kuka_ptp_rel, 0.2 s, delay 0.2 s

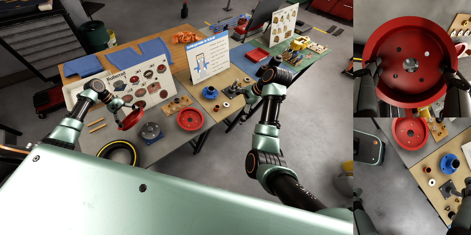R joints 32 2 86 18 -110 -10, 590 -190 241, 13 25 -96, 95 25 19, 126, tips 0 -102 126, 12 102 129, -12 102 129. L joints 8 40 83 72 -99 134, 432 360 154, -8 -54 -84, 72 -61 33, 121, tips 0 67 147, 12 -72 147, -12 -72 147. Torso joints 931. Base. Camera 121 17 797, 50 12 -86, 23 -97 0

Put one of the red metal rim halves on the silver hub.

R: PTP_REL {A1 -3.96, A2 1.38, A3 1.17, A4 11.05, A5 6.60, A6 8.43}
L: PTP_REL {A1 2.62, A2 -5.09, A3 -1.52, A4 2.76, A5 -1.10, A6 -0.17}
L: GRIP(126.1)
L: SET_thumb({thumb_x 0.0, thumb_y 1.0, thumb_z -0.4})
